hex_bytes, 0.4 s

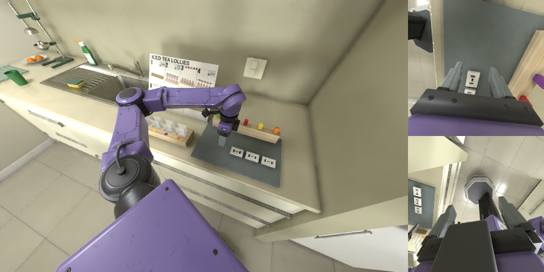R 361 243 -54, 0 100 0, 15 0 -99, 94. L 90 471 383, -1 100 0, 37 0 93, 56. Head 46 50. Camera 562, 0 77 64, 100 0 0

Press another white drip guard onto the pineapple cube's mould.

8008008008008008000005EA80492E800800800688800800
